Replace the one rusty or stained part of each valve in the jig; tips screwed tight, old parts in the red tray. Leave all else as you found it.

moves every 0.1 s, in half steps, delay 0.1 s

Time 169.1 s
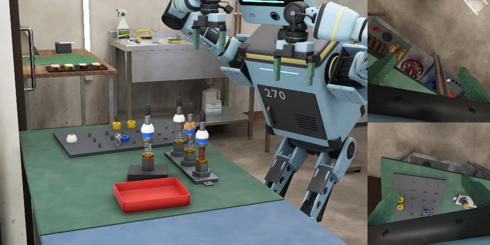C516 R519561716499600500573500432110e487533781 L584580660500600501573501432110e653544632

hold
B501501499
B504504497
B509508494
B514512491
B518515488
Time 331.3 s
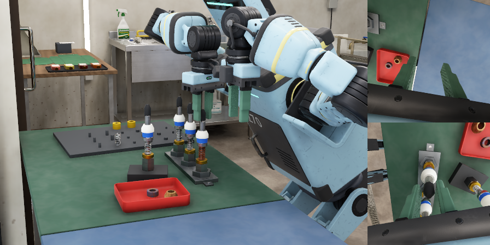C516 R512593594500600500417500445028e481535665 L530579539500600500536500407045e588557501

R500498500500608500500e526462507
R499500498500610500500
R500500500500610500500
R500500500500610500500e534462504
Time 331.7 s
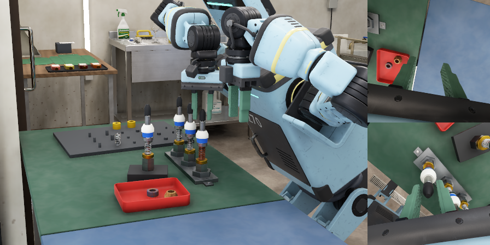C516 R512593594500600500403500524028e486527667 L531579539500600500536500407045e588557501

R500498500500610500500
R500498500500610500500
R500498500499610498500
R500500500499610498500e518484501
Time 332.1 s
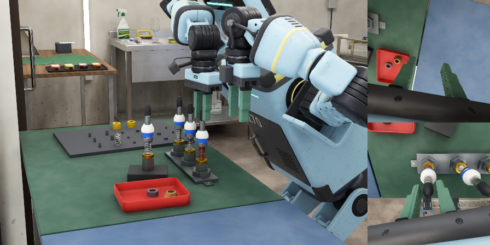C516 R512593594500600500452500588028e494519667 L531579539500600500536500407045e588557501

R500500500502610499500e503498498
R500500500502610499500e499502498
R500500500500610500500e500500500
R500500500500600500473e493504501
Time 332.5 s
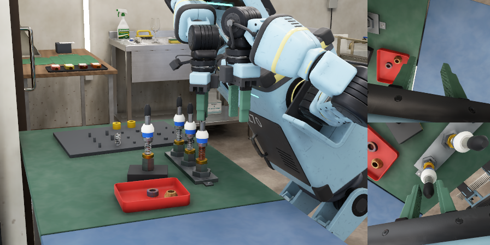C516 R512593594500600500533500594028e496517667 L530579539500600500536500407045e588557501

R501502502500526500500e455540498
R501504502502442499500e417586492
R498504501502400499500e416604487
R497504500500390500500
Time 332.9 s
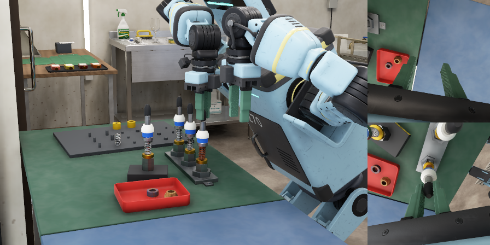C516 R512593594500600500551500586017e487526667 L531579539500600500536500407045e588557501

R500504500500386500500
R501504502501386502500
R500504500501388502500
R500506500500388500500
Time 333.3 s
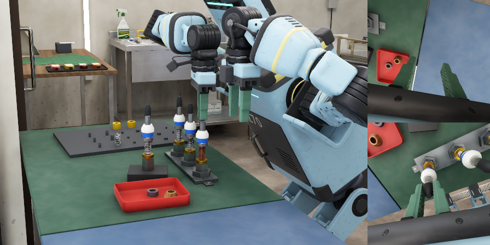C516 R512592594500600500471500596017e479539664 L531579539500600500536500407045e588557501

R498506501500388500500e489526493
R501506502500390500500
R500506500500390500500
R500506500501388502500
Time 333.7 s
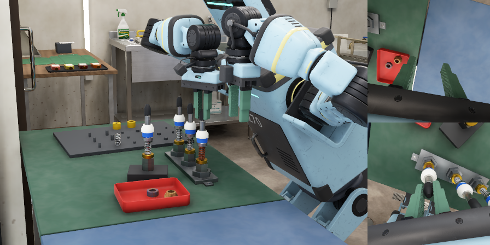C516 R512592594500600499411500545017e477545663 L531579539500600500536500407045e588557501

R500506500500388500500
R501506502500386500500
R501506502500386500500e495522494
R500506500500386500500
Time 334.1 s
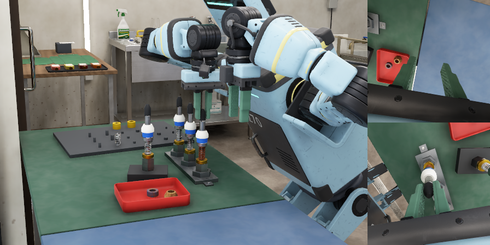C516 R512592594500600499406500465017e475551661 L531579539500600500536500407045e588557501

R500506500500388500500
R500506500502388499500
R500506500502386499500
R501506502500386500500
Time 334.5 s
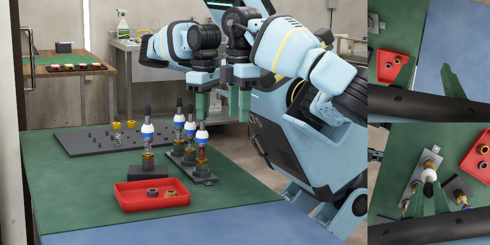C516 R512592594500600500462500407017e474556659 L531579539500600500536500407045e588557501

R501506502500390500500e500504497
R500506500502392499500e500496503
R500506500502392499500
R500506500500390500500e499512496
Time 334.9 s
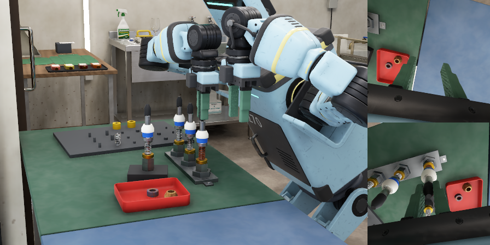C516 R512592594500600499542500409017e474557659 L531579539500600500536500407045e588557501

R501506502500392500500e501492502
R501506502502392499500
R500506500502392499500
R500506500502390499500e499518493
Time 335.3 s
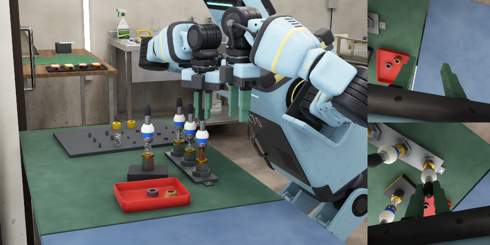C516 R512592594500600499594500466017e474558658 L531579539500600500536500407045e588557501

R500504500500412500500
R500498500500456500500e500494503
R500496500500486500500
hold
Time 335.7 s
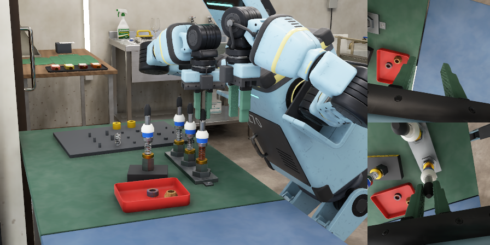C516 R512592594500600500597500524017e474560658 L531579539500600500536500407045e588557501

hold
hold
R493474508500506500500e502462516
R482452516500514500500e502440532 L498500504500500500486
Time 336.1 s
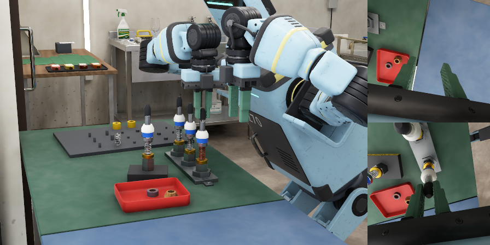C516 R512591594500600499597500525017e474559658 L531579539500600500536500407045e588556501

R459456538500530500500e492442557 L491502525
R435474557500546500500e479460580 L483504549
R424488565500554500500e474478587 L470506575
R427500566502554499500e475496584 L464508593
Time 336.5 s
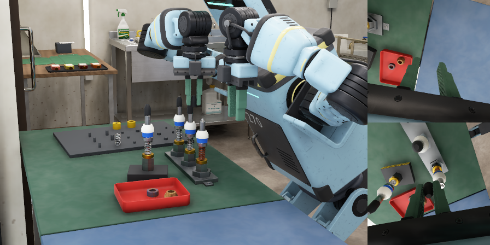C516 R504583601500600500600500504017e472548670 L529580544500600500536500407031e584555501

R432518562502552499500e475512578 L465510597
R433532561500550500500e478518576 L466510599
R432546559500550500500 L464508600
R429556561500552500500 L464508600
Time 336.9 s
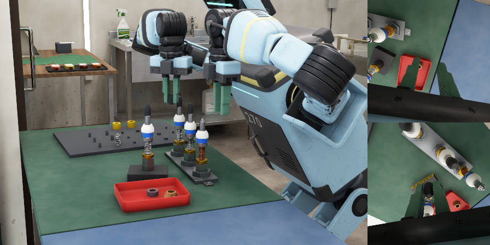C516 R488586615500600500593500464017e467549688 L521582565500600499536499407031e567546508

R428560564500552500500 L463508598
R430560563501552502500 L465508594e426470558
R433564561501550502500 L474508574e446476551
R437570555500548500500 L481506551e465484536
